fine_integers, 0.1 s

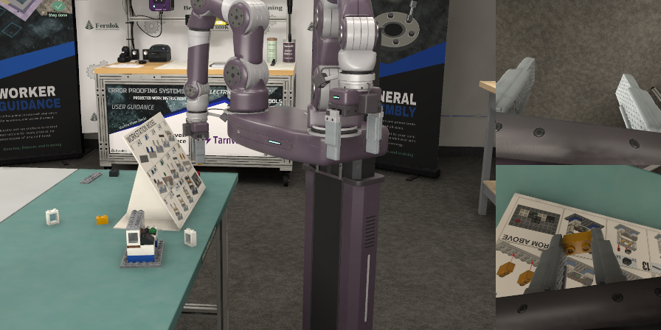R 105 -393 896, -2 -1 -100, 27 96 -2, 30. L 218 418 1090, 1 1 -100, -100 2 -1, 94. Base. Camera 1060 1276 1360, -55 -80 -25, -82 57 0
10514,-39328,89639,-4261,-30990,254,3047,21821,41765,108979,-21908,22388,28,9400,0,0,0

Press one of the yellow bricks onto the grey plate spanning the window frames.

15272,-34289,91337,510,-31410,109,2066,21836,41852,108908,-21920,22396,-5,9400,4,1,-1
